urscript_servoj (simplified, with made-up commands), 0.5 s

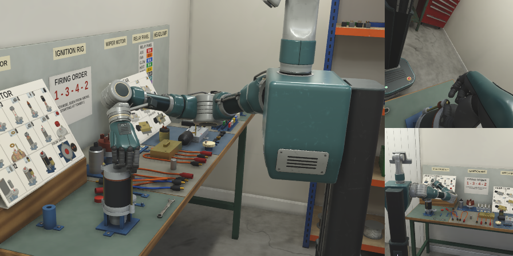R joints 56 46 -51 97 104 -95 -72, 460 -134 177, 0 -1 -100, -48 88 0, 7, tips 18 31 106, 18 62 108, 6 43 73, -10 40 66, -22 40 59. Torso joints 786. Base. Camera 158 1017 656, 11 -95 -28, -99 -13 4
servoj([0.9800, 0.8115, -0.8924, 1.7012, 1.8229, -1.6617, -1.2487])
rq_move(237)
set_thumb([0.018, 0.031, 0.106])
set_index([0.018, 0.062, 0.108])
set_middle([0.006, 0.043, 0.073])
set_ring([-0.010, 0.040, 0.066])
set_little([-0.022, 0.040, 0.059])
set_torso([0.786])
set_base([0.000, 0.000, 0.0000])

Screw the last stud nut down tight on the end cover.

servoj([1.0206, 0.7425, -0.9254, 1.6266, 1.8403, -1.8105, -1.4542])
set_middle([0.006, 0.044, 0.073])
set_little([-0.021, 0.040, 0.059])
set_base([0.000, 0.000, 0.0001])
